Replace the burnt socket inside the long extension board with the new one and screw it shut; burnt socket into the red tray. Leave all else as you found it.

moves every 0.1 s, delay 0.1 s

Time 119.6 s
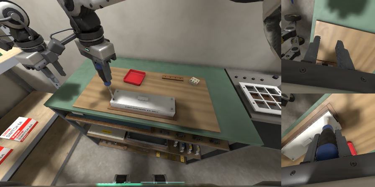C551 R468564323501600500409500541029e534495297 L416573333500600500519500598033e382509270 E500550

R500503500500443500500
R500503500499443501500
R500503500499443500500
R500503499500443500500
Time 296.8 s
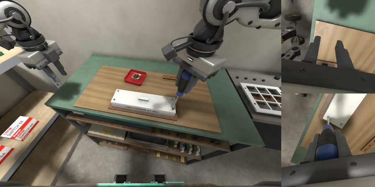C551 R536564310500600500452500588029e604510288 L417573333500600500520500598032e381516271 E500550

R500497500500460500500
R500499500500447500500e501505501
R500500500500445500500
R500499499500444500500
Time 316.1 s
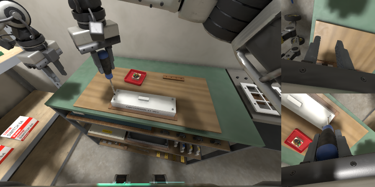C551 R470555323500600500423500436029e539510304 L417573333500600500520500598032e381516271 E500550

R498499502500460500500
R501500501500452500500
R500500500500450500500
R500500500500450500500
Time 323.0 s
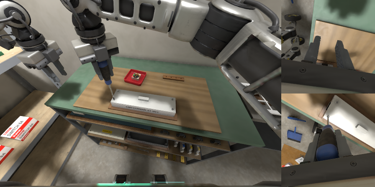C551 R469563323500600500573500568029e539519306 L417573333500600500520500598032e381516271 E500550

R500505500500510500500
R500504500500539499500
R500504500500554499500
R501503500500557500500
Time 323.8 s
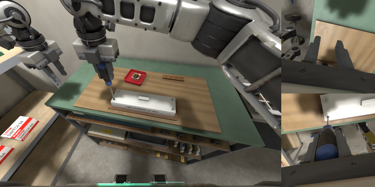C551 R470564323500600500594500467029e539518306 L417573333500600500520500598032e381516271 E500550

R500503499500557499500
R500503500500556500500
R500503500499556500500
R500503500499557500500
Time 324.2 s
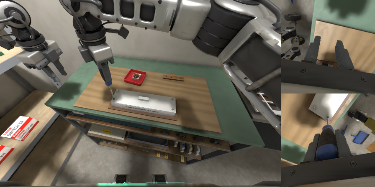C551 R470564323500600500540501408029e540517306 L417573333500600500520500598032e381516271 E500550

R499503500500557499500
R499503499500557499500
R499503500500557500500
R500503500500557500500
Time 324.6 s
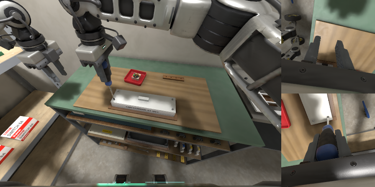C551 R469564323500600500459500409029e539516306 L417573333500600500520500598032e381516271 E500550

R500503500500557500500
R500503500500557500500
R500503500500557500500
R500503501500557500500
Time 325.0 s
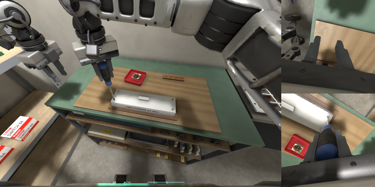C551 R469564323500600500405500469029e539514306 L417573333500600500520500598032e381516271 E500550

R500503501500557500500
R500503501500557500500
R500503501500557500500e500500500
R500503501500553500500
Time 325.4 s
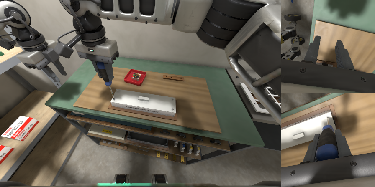C551 R469564323500600500413500550029e539512305 L417573333500600500520500598032e381516271 E500550

R500503500500534500500
hold
hold
hold
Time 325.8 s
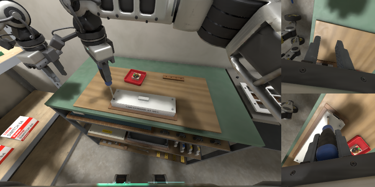C551 R469564323500600500439500579029e539512305 L417573333500600500520500598032e381516271 E500550

R500500500500509500500
R500497500500512500500
R499496500500489500500
R499496500500460500500
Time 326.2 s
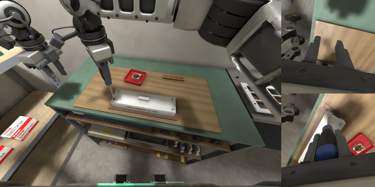C551 R469563323500600500445500584029e539511305 L417573333500600500520500598032e381516271 E500550

R500499500500447500500
R500500500500445500500
R500500499500444500500
R500500499500444500500
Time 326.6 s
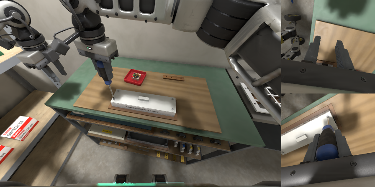C551 R469563323500600500402500522029e539513305 L417573333500600500520500598032e381516271 E500550

R501500500500444500500
R500499500500444500500
R500499500500444500500
R500500500500445500500
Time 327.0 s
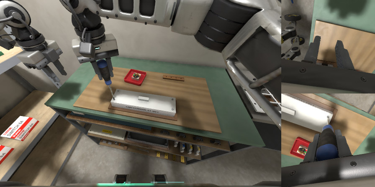C551 R469562323500600500418500443029e539515306 L417573333500600500520500598032e381516271 E500550

R501500500500445500500
R501500500500444500500
R500500500500444500500
R500500500500444500500
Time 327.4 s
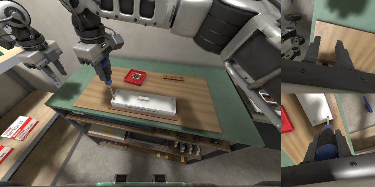C551 R469563323500600500487500401029e539516306 L417573333500600500520500598032e381516271 E500550

R500500500500444500500
R501500500500444500500
R501500500500444500500
R500500500500444500500
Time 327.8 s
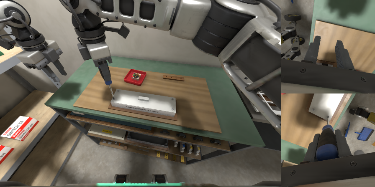C551 R470563323500600500564500424029e539518306 L417573333500600500520500598032e381516271 E500550

R500500500500444500500
R499500500500444500500
R500499501500444500500
R500499501500444499500
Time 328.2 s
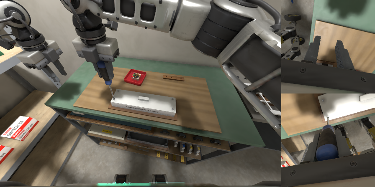C551 R470563323500600500600500496029e539518306 L417573333500600500520500598032e381516271 E500550

R500500500500445499500
R499501500499447500500
R500503500499459500500
R500505500500478500500
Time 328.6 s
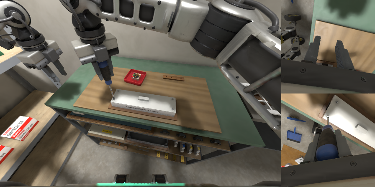C551 R469563323500600499573500568029e539519306 L417573333500600500520500598032e381516271 E500550

R500505500501510500500
R501504500500539500500
R501504500500554500500
R500503500500557500500
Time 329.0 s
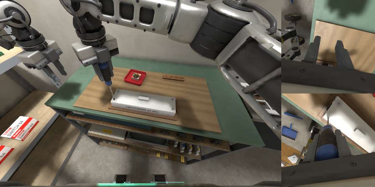C551 R469564323500600500588500547029e539519307 L417573333500600500520500598032e381516271 E500550

R500503500500557500500
R500503500500557500500
R500503500500557500500
R500503500500557500500
